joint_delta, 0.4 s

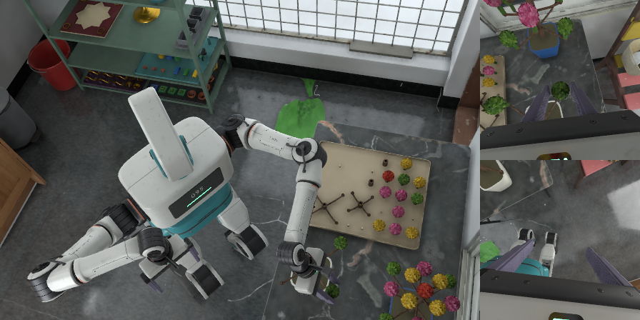R joints 147 50 -106 118 -45 98 -113, 300 -199 329, 0 0 -100, 0 -100 0, 128. L joints 111 16 -107 77 -96 83 -89, 619 126 202, 41 23 -88, 50 -86 1, 51. Torso joints 246. Base. Camera 865 -186 1671, -47 23 -85, 63 76 -14

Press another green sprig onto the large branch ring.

R500499500499500500500500 L548558521516524536443500 B500500500
